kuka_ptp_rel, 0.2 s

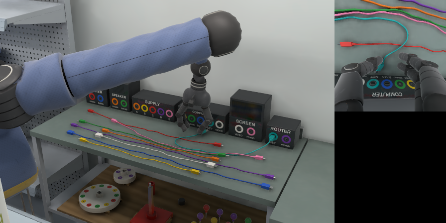R joints 108 39 -122 96 -65 16 39, 811 -264 44, -3 11 -99, -29 95 11, 40, tips 0 -32 177, 15 31 178, -15 30 178. Torso joints 675. Base. Camera -396 -1181 824, 68 60 -42, 65 -76 -2

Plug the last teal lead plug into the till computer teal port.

PTP_REL {A1 -0.53, A2 -1.23, A3 0.11, A4 -1.68, A5 -1.10, A6 -1.43, A7 4.37}
GRIP(51.2)
SET_thumb({thumb_x 0.0, thumb_y -6.5, thumb_z -12.9})
SET_index({index_x 0.0, index_y 4.5, index_z -17.9})
SET_middle({middle_x 0.0, middle_y 4.1, middle_z -18.1})
